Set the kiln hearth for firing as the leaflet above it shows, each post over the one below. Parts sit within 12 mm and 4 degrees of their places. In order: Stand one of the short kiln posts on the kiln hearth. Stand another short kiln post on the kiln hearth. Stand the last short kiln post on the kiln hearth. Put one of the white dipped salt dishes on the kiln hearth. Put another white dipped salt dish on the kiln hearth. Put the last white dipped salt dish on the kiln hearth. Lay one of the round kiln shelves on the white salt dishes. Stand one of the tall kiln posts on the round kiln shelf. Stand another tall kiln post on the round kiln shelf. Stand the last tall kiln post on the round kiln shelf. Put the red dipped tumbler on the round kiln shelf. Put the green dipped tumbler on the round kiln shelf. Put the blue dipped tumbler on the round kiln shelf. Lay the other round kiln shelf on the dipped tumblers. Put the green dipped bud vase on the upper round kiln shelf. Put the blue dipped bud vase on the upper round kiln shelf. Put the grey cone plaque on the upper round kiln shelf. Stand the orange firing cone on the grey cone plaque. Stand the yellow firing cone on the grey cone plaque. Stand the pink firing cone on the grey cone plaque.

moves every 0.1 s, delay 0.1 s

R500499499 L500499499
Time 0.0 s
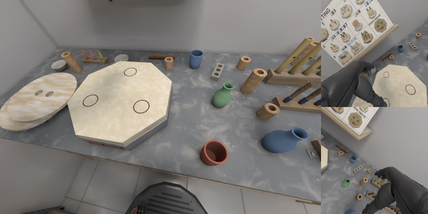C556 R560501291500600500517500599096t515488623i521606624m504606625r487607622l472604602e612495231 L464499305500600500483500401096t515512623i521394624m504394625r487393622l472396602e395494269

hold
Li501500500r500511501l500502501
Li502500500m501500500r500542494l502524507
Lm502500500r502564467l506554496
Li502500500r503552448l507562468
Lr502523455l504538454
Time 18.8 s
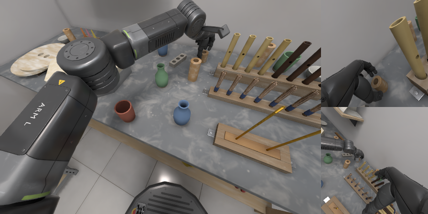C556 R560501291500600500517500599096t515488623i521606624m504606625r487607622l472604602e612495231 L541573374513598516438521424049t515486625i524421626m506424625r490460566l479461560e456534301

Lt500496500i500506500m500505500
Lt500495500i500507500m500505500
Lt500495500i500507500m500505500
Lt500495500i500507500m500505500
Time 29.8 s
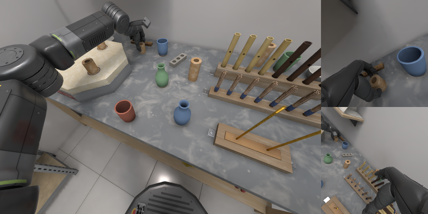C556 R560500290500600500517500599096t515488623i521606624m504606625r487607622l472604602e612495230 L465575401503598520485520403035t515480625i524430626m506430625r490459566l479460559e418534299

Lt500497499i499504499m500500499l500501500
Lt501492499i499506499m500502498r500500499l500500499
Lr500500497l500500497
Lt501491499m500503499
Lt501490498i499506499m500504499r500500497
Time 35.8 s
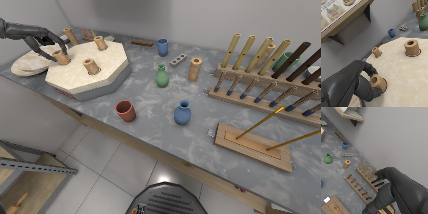C556 R560501291500600500517500599096t515488623i521606624m504606625r487607622l472604602e612495231 L387557358514599509438516423031t515478624i524431625m506432625r490457556l478458551e372536264

hold
hold
Lt501486497i499509498m500503499
Lt500493499i499504499m500502500
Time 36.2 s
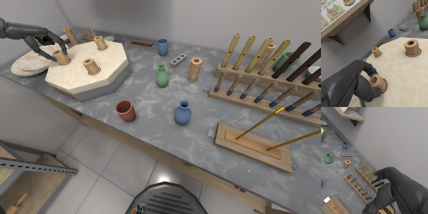C556 R560501291500600500517500599096t515488623i521606624m504606625r487607622l472604602e612495231 L387556358514599509438516423031t515478624i524432625m506432625r490457556l478458551e372536264

Lt501500500i499500500m500500501
Lt500501500i500499500m500499500
Lt500501500i500498500m500498500
Lt500502500i500498500m500497499
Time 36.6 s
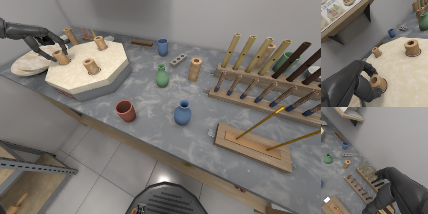C556 R560501291500600500517500599096t515488623i521606624m504606625r487607622l472604602e612495231 L387556358514599509438516423034t515480624i524430625m506431626r490457556l478458551e372536264

Lt500503500i500497500m500496500
Lt500508500i500491500m500490500r500500503l500501503
Li500490500m500489500r500503506
Lm500492500r500502504l501502506
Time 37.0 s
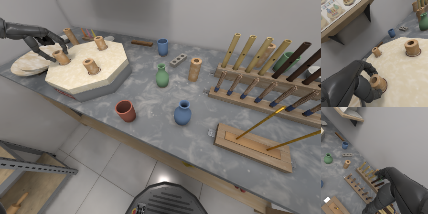C556 R561501291500600500517500599096t515488623i521606624m504606625r487607622l472604602e612495231 L387557358514599509438516423042t515483624i524426625m506426625r490457556l478459552e372536264

Lr500502506
Lr500501505l500500503
Ll500500502
Ll500500502
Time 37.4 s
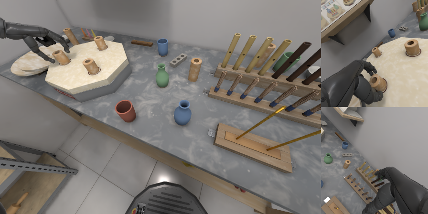C556 R561501291500600500517500599096t515488623i521606624m504606625r487607622l472604602e612495231 L387557358514599509438516423055t515488624i524419625m506418625r490460563l479461557e372536264

hold
L501493499
L501484499
L503476498500501501500
L506472496
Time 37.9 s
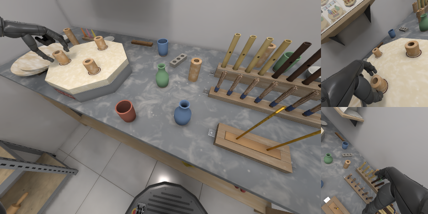C556 R561501291500600500517500599096t515488623i521606624m504606625r487607622l472604602e613495231 L387554358514599509438516423055t515489624i524419625m506418625r490460566l479461559e372535265

L518476489500501502500
L532481481500502502500
L543488474499503502500
L548491472499502502500
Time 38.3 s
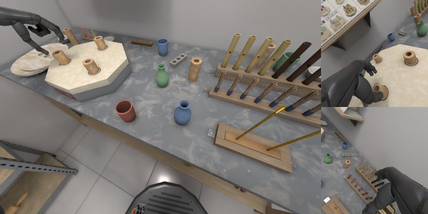C556 R561501291500600500517500599096t515488623i521606624m504606625r487607622l472604602e612495231 L391546356512599509436515424055t515489624i524419625m506418625r490460566l479461559e372533264

L548494472499502502500e493499489
L549494471499502501500
L549494470498502501500
L549495471499502501500
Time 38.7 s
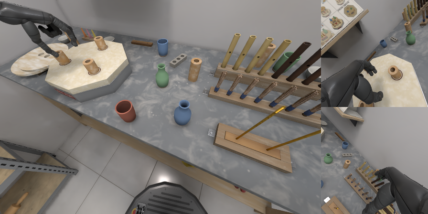C556 R560501291500600500517500599096t515488623i521606624m504606625r487607622l472604602e612495231 L410543346509599507434512426055t515489624i524419625m506418625r490460566l479461559e369533259

L549494471499503501500
L549493470499503501500
L548492470499502502500e505491509
L548492470499502502500e508489511
